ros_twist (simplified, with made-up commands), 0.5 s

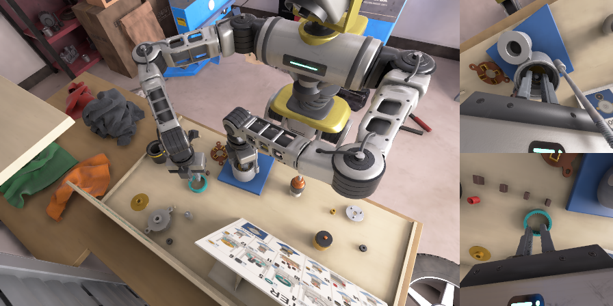R 442 -194 906, 0 0 -100, -52 86 0, 16. L 322 -74 925, 0 1 -100, 58 82 1, 19. Base. Camera 628 167 1586, -40 -38 -83, -55 83 -11

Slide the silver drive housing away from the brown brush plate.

right_twist: {linear: {x: 0.000, y: 0.000, z: 0.000}, angular: {x: 0.00, y: 0.00, z: 0.00}}
right_gripper: {position: 0.016}
left_twist: {linear: {x: 0.000, y: 0.000, z: 0.001}, angular: {x: 0.00, y: 0.00, z: 0.00}}
left_gripper: {position: 0.038}
cmd_vel: {linear: {x: 0.000, y: 0.000}, angular: {z: 0.000}}
